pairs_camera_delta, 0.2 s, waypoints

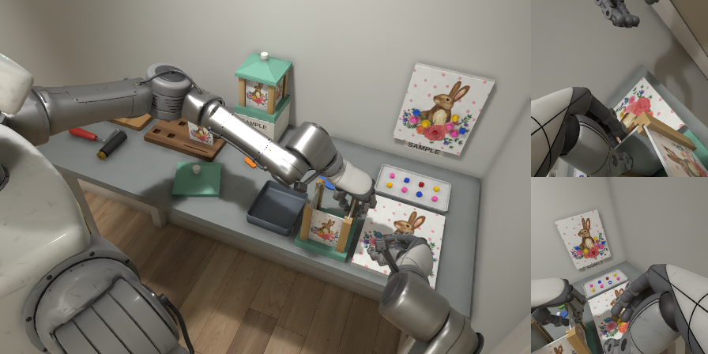R 237 141 835, -34 0 94, 90 -29 33, 30, tips 15 27 134, 25 74 135, 6 74 135, -11 74 131. L 213 77 1011, 12 53 84, -93 -24 29, 10, tips 16 -37 134, 26 -63 136, 7 -63 134, -11 -46 62. Base. Camera 892, 3 -71 -71

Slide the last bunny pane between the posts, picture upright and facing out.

R: position x=+0 y=+0 z=+0 rotation rx=+0.0 ry=+0.0 rz=+0.0 thumb thumb_x=+0 thumb_y=+0 thumb_z=+0 index index_x=+0 index_y=+0 index_z=+0 middle middle_x=+0 middle_y=+0 middle_z=+0 ring ring_x=+0 ring_y=+0 ring_z=+0 | L: position x=+0 y=+0 z=+0 grip=+3 thumb thumb_x=-1 thumb_y=+1 thumb_z=+0 index index_x=+0 index_y=-3 index_z=+0 middle middle_x=+0 middle_y=-2 middle_z=+1 ring ring_x=+0 ring_y=+2 ring_z=+7 | base forward=+0 left=+0 turn_left=+0.0
